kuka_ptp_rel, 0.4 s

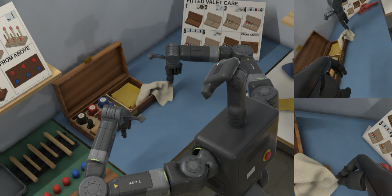R joints 85 44 -76 87 59 -96 91, 568 -281 72, -16 20 -97, 60 -76 -26, 0, tips 14 41 126, 26 47 125, 7 51 127, -10 43 56, -22 41 51. L joints 100 60 -81 120 95 -63 6, 429 157 182, 0 1 -100, -57 82 1, 33, tips 15 -23 124, 24 -71 125, 7 -70 125, -10 -40 66, -21 -39 59. Torso joints 231. Base. Camera -484 926 1496, 51 -51 -69, -73 -68 -5

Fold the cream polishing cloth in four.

R: PTP_REL {A1 5.49, A2 -3.87, A3 -0.20, A4 -3.62, A5 2.58, A6 -3.71, A7 -0.83}
R: GRIP(0.1)
L: PTP_REL {A1 0.23, A2 0.01, A3 0.14, A4 0.05, A5 0.15, A6 -0.18, A7 0.07}
L: GRIP(32.4)
SET_torso({t1 -1.3})
